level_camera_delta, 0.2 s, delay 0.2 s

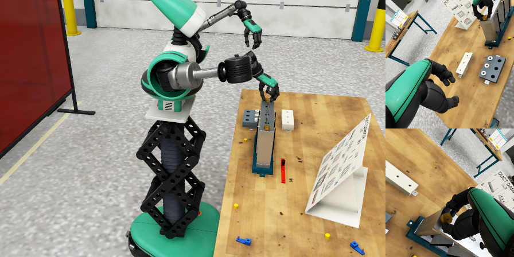R 354 788 1714, 1 100 -1, 99 -1 -10, 17, tips 14 30 124, 24 63 125, 6 63 125, -10 43 56, -22 42 51. L 316 655 2100, -1 100 0, -70 0 72, 29, tips 15 -25 125, 24 -68 125, 7 -69 125, -10 -40 66, -22 -39 60. Base. Camera 1012, 0 49 87, 100 0 0

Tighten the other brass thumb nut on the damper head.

R501500500499514500485t504514496i499493498m500493498r500500500l500500500 L500500500500500500501t499501500i500499500m500500500r500500500l500500499 B500500500
